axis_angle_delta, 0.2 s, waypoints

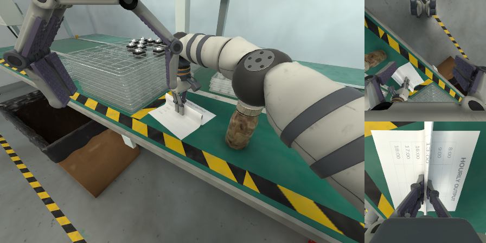R 604 -124 24, 0 0 -100, 48 -88 0, 3. L 343 17 258, 0 0 -100, 0 100 0, 120. Camera 166 -20 346, 73 -18 -65, -24 -97 0

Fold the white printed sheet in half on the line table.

right position: 0.0 0.0 0.0; rotation: -0.08 -0.65 0.75 0.1; gripper: 0.0
left position: 0.0 0.0 0.0
